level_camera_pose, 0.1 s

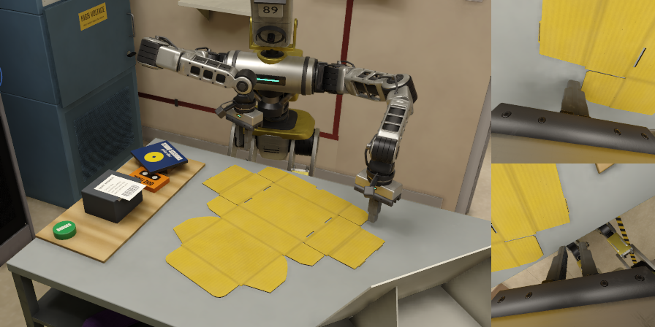R 4 868 1485, -1 100 1, -73 -1 68, 22. L 348 904 1169, 0 100 0, -74 0 68, 0. Camera 933, 1 54 84, 100 -1 0
R501717621499600501427499568022 L587726542500600500426500568000

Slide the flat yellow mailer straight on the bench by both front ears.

R509723614499600500427499568000 L587726542500600500427500568000
